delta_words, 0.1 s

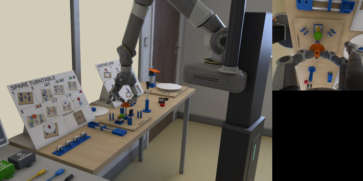R -44 446 1369, 1 100 -1, -88 1 47, 15, tips 0 -22 159, 30 95 176, 0 17 160, -30 96 176. Base. Camera 1356, 1 27 96, 100 -3 0

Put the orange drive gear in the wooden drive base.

R down 5 close 14t500507497i500500500m500490495r500500500 B500500500
